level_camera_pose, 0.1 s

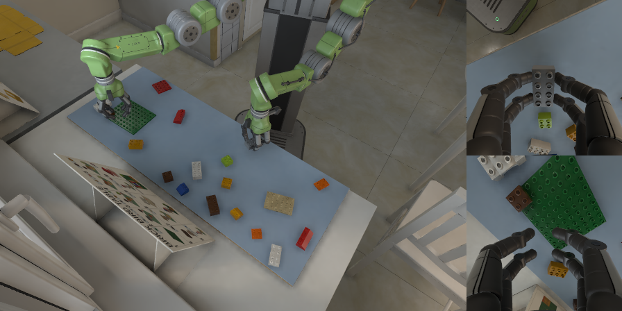R -383 833 782, 1 100 -1, 94 -1 34, 24, tips 19 -21 146, 18 19 146, -18 19 146, -18 -20 146. L 125 853 682, 0 100 0, 50 0 -87, 25, tips 19 19 146, 18 -22 146, -18 -21 146, -18 20 146. Base. Camera 919, 5 81 58, 100 -6 0
R404708446501600499594499534024t500500500i500500500m500500500r500500500 L531713420500600500550500413025t500500500i500500500m500500500r500500500 B500500500

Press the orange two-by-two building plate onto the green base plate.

R419706434502600500585498553017t500505499i500493497m500493497r500507497 L531711420500600500550500413010t500468483i500545473m500544474r500458475
